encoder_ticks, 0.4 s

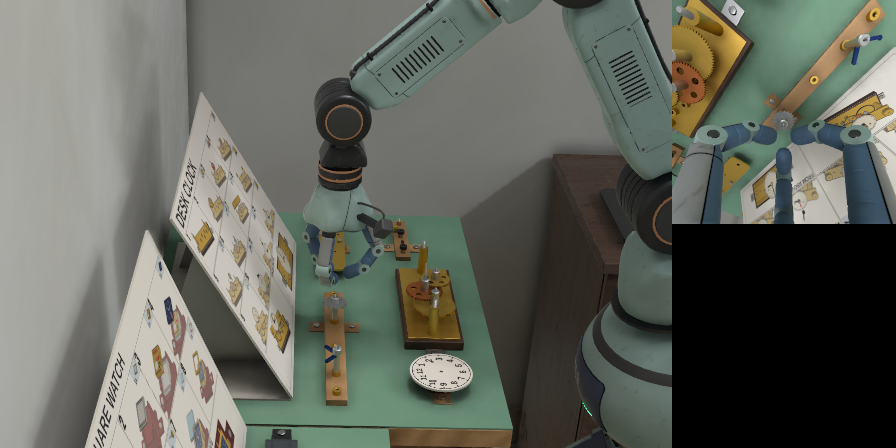R joints -3 12 110 0 48 -8, 419 20 885, -1 0 -100, 98 18 0, 18, tips 0 -17 133, 15 8 132, -15 8 132. Torso joints 166. Base. Camera 469 1387 1687, -3 -89 -46, -100 1 4
2019,2179,3300,2045,2590,1961,18,0,-17,133,15,8,132,-15,8,132,166,0,0,2048

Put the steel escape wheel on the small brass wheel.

2020,2184,3307,2047,2575,1959,18,0,-17,133,15,8,133,-14,9,133,166,0,0,2048
